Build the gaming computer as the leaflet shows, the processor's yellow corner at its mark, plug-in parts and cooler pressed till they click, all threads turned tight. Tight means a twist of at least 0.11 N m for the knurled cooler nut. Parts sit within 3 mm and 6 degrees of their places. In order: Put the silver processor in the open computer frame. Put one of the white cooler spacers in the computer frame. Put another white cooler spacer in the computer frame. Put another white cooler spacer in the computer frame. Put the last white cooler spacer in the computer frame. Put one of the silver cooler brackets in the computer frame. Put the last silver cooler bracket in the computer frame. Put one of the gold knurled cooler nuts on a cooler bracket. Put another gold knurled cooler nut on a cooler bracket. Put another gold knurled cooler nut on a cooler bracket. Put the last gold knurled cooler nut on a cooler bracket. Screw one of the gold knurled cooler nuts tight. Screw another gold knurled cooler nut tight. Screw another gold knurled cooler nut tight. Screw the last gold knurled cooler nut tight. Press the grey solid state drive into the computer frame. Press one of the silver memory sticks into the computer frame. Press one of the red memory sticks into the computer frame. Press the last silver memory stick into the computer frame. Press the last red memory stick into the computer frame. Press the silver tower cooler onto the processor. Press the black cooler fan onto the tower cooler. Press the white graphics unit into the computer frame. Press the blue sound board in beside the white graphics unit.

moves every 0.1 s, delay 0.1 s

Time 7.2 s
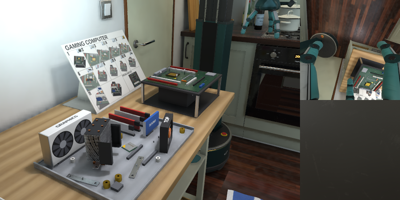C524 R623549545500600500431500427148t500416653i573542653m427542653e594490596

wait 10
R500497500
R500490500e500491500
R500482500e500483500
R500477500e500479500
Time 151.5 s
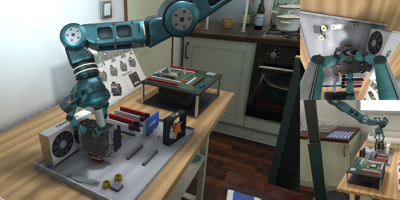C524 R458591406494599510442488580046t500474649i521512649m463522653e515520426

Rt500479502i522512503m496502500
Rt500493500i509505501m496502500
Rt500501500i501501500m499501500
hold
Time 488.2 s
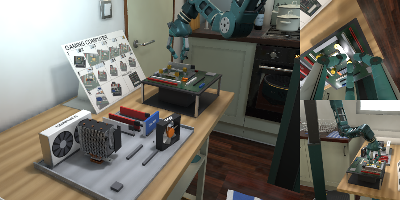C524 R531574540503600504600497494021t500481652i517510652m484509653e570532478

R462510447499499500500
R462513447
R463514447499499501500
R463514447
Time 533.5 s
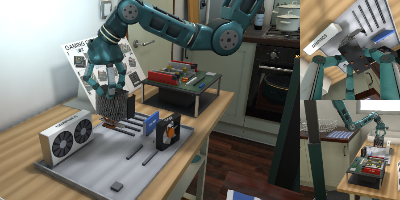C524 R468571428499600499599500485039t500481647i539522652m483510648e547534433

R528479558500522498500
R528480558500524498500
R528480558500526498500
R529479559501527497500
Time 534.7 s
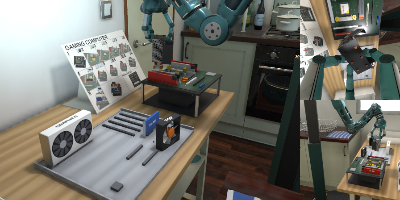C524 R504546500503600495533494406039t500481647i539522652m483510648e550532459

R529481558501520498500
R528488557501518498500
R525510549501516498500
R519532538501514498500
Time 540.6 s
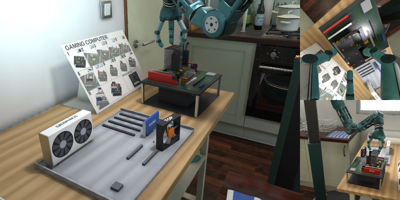C524 R521557530506600495493495400077t500453652i540523652m459523653e555530472

hold
hold
R499485498500499500500t500506500i495497500m505497500
R499471493500497501500t500511500i490494500m510494500
R498473475500494501500t500512500i490494500m510494500
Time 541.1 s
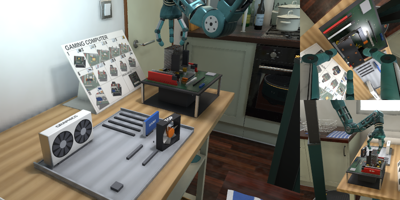C524 R521555530506600494493495400075t500454652i540523652m460523653e554529473

R498487456500491501500t500511500i490494500m510494500
R497504445500489501500t500509498i489494497m511494497
R497517442500487501500t500501500i499499500m501499500
R496524441499485501500t500504499i495497499m505497499
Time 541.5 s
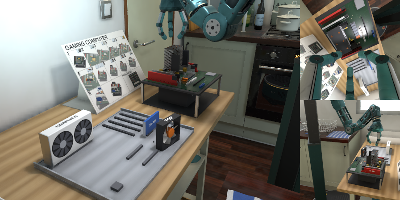C524 R519548515504600496505496400046t500469652i527516652m473516652e555532466

R496525442499484501500t500514495i484491493m517490493
R497525444500483502500t500502499i497498499m504498499
R497525444500482502500t500495502i505503502m495503502
R497525443500482502500
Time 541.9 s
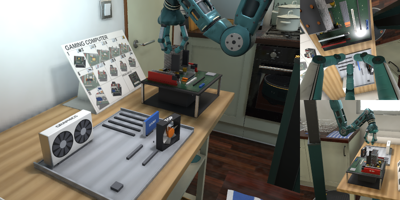C524 R518558491503600497527497404022t500478649i516509648m484509648e566540449

R496525442500482502500t500496502
R496525443499482502500
R496524444499483501500
R496525444500485501500
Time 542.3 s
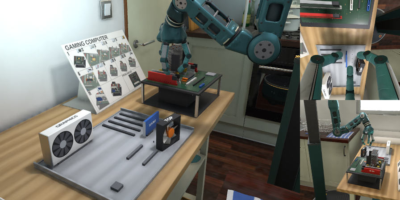C524 R516569467502600499552498414043t500470652i526515652m474515652e581542440

R496525443500486502500
R496525443499488502500
R496524445499490501500
R496520454500493500500
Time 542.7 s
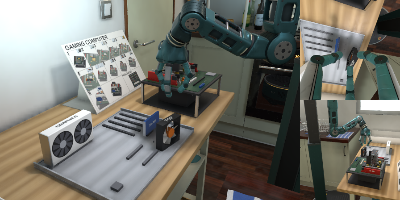C524 R514579443500600500568500427043t500469653i526515652m474515652e588542440

R496515465499495500500
R497508480
R499503493
hold
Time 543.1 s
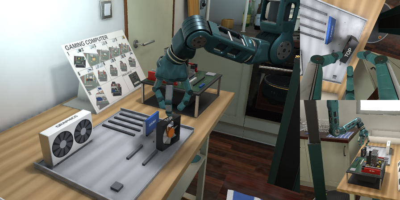C524 R513585428500600500574500433043t500469653i526515652m474515652e586542440

hold
hold
hold
R499500501
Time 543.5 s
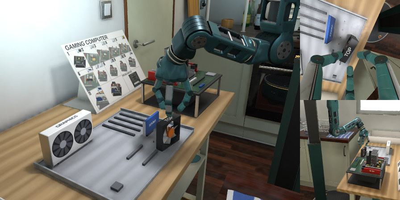C524 R513585428500600500574500432043t500469653i526515652m474515652e586542440

hold
hold
hold
R500513500
R500525500501499500500
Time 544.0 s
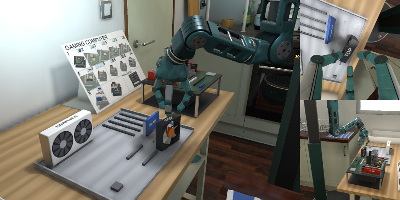C524 R513585429500600499574500432043t500469653i526515652m474515652e586542440

R500526501
R500518500
R500509500
R500503500
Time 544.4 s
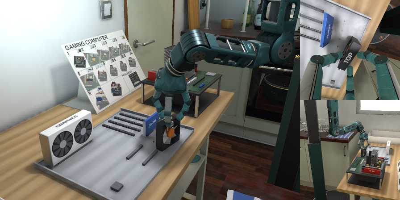C524 R513595429501600500574500433043t500469653i526515652m474515652e587542440

hold
hold
Rt500505500i496498500m504498500
hold
Rt500505500m504498500
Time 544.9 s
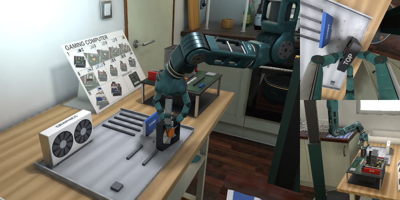C524 R513595429500600500574500433040t500472653i524514652m476514652e587542440

Ri496498500m504498500
Rt500500499i496498500m500500499
Ri496498500m499500500
Ri495497500
Rt500505499i495497498m505497499
Rt500514495i486492492m516491493
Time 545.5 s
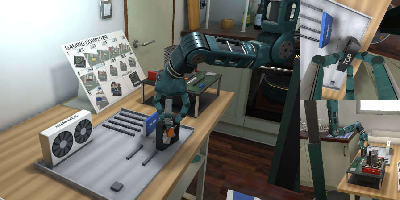C524 R513595429500600500574500433035t500472652i521512653m477513652e587542440

Rt500521491i478487486m524486487
Rt500523490i476486485m522487487
Rm520488487
R501500499t500523489
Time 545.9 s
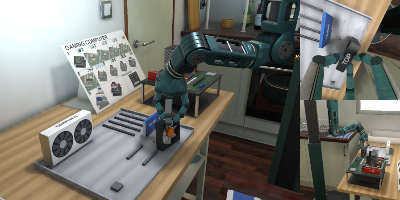C524 R513596429500600500574500433024t500473653i515508650m485509650e587542440

Ri482489488m517490489
R502500498t500524489
R502500498
R502499498
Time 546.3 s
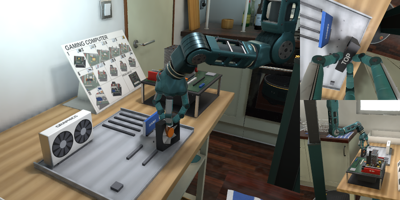C524 R513596428500600500574500433023t500472653i513508649m487508649e588542440

R502499498
hold
R501500500
hold
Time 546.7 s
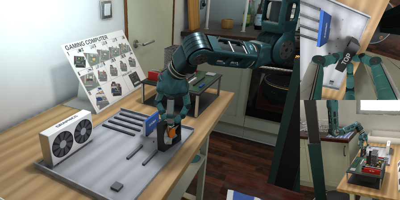C524 R514595427500600500574500433023t500472653i513508649m487508649e588542440

R500500500
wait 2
R499486501500504503500
R498471504502509506500
R498465512504518513500
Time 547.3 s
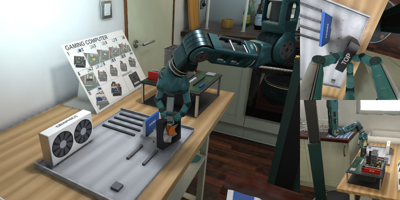C524 R514592428497600501572502430023t500472653i513508649m487508649e588542441

R497467521505526520500
R498472528503532523500
R498476531499534523500
R498481532496534522500
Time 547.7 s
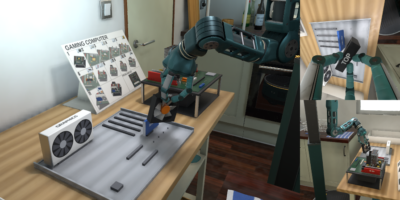C524 R512579437472595511536521409023t500472653i513508649m487508649e592542443

R498483531493534521500
R499484528491534521500
R499484526489534521500
R498485525487533521500
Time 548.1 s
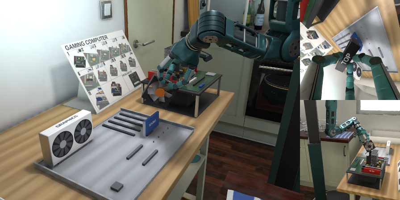C524 R511571450451585520483514402023t500472653i513508649m487508649e596541443

R498485524485532521500
R498486522483531521500
R498487522482530521500
R498487521481529522500
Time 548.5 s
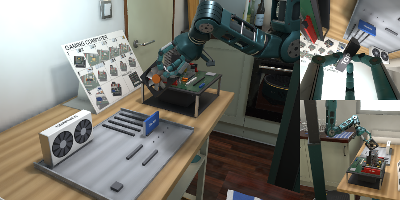C524 R510565460438573528442481421023t500472653i513508649m487508649e597541441

R498487520480528522500
R499487519478527521500
R498487519477527521500
R498487518476526521500
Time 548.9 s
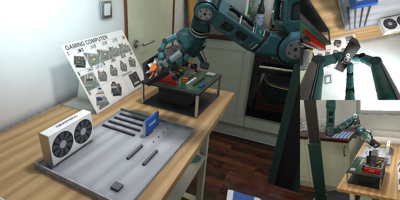C524 R509559469429562535429441460023t500472653i513508649m487508649e597541439

R499487518475525521500
R500487517474524520500
R500487517473523520500
R500487516472523519500
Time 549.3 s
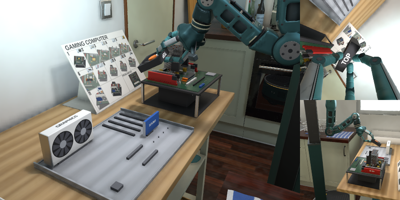C524 R509554476426554540446417511022t500472653i513508649m487508649e595541435

R501487516471523519500
R502487516471522518500
R503487516470522517500
R504486516469522516500
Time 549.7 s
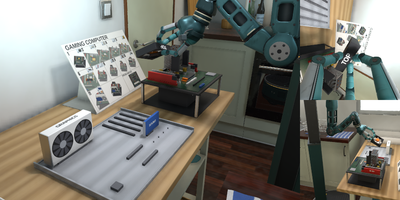C524 R509548483426551543480421559022t500472653i513508649m487508649e591542433

R505486516469522515500
R505486516469522514500
R506485517469523513500
R507485517469524511500
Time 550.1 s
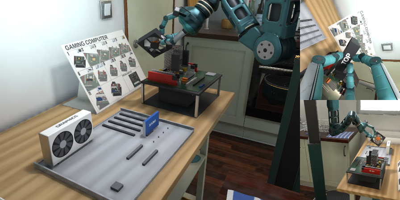C524 R512543490429555543519456588022t500472653i513508649m487508649e586542436

R508485517469525510500
R508485518469526509500
R509485519469526507500
R510484519469527505500
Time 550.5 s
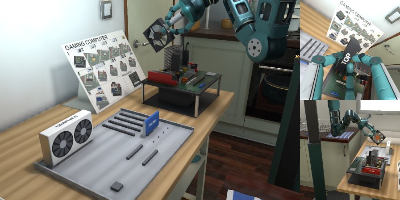C524 R515537498436565541554500584022t500472653i513508649m487508649e583542442

R511484520470528504500
R512484521472529502500
R513483522473530500500
R513483523473532498500
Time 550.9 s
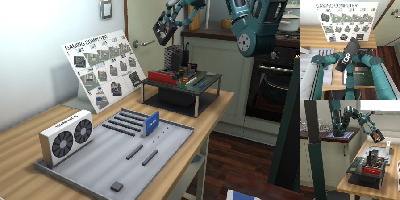C524 R520530506448579534581533548022t500472653i513508649m487508649e579541453

R513484525474533496500
R514490528476533494500
R515499530477533491500
R515515524479533487500
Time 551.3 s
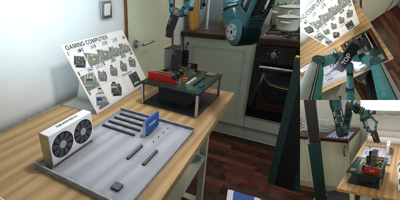C524 R527525517468592522593535493022t500472653i513508649m487508649e574536469

R514529515481531485500
R511535506486524486500
R507532501492516489500
R504520498497508494500
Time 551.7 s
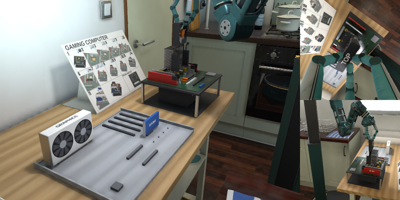C524 R533537523491599505586510451022t500472653i513508649m487508649e569533474

R502507498499503498500
hold
hold
R499505502500500501500
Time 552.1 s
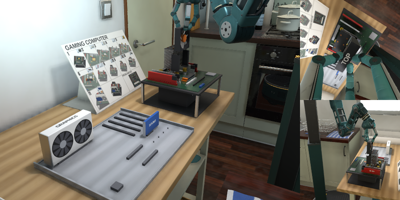C524 R534540522495600504584506446022t500472653i513508649m487508649e569534472

R498509502
R499507501500500501500
R500502500500500501500
hold
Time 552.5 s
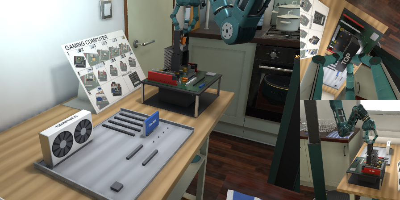C524 R533543523494600504584507446022t500472653i513507649m487508649e570535470

hold
R499505500
R499509499
R500507499
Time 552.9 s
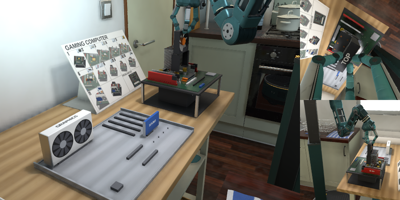C524 R533544523493600503584507446022t500472653i513507649m487508649e570535470

hold
hold
hold
R500510500
R500519500
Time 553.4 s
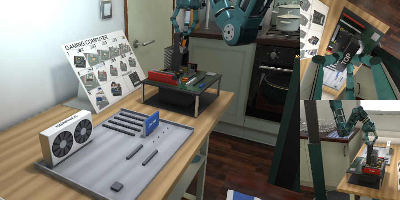C524 R533545523493600504584508446022t500472653i513507649m487507649e571536469

R500525499
R500524500
R499521500
R500516500
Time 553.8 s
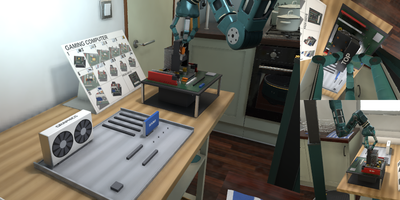C524 R533555523493600503584507446022t500472653i513507649m487507649e573538463

R500509500
hold
hold
hold
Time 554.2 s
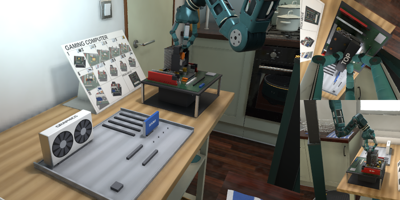C524 R533559523493600504584508446022t500472653i513507649m487507649e574539461

R499500500t500522491i485491490m514492491
Rt500513495i496498497m503498498
Rt500501499i509505502m491505503
Rt500497500i514508503m486508504
Ri515509504m485509504
Ri511507502m489506502
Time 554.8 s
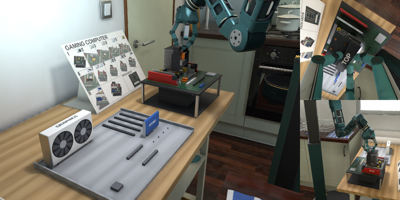C524 R533559523493600504584508446033t500470653i519511651m481511651e574539461

Ri504502501m496502500
Ri500500499m500500499
R500500500i498499500
Rm501499500
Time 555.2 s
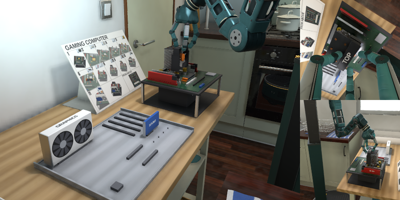C524 R533559523493600504584508446047t500468653i528516652m472516652e574539461

R499500501
hold
R499495500
R500486500
R500483500
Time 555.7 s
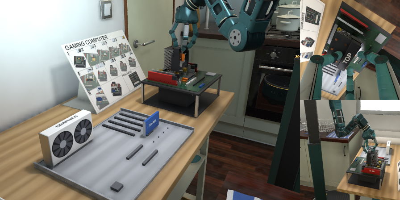C524 R532558523493600504584508446046t500468653i527516653m473516652e574539461

R500490500
hold
hold
R499500500t500506500i495497500m504498500
hold
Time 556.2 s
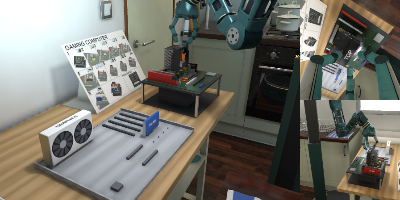C524 R532554523493600504584508446046t500468653i527516653m473516652e573538464

Rt500506500i495497500m504498500
R499500500t500506500i495497500m504498500
Rt500506500i495497500m504498500
R498500500t500506500i495497500m504498500
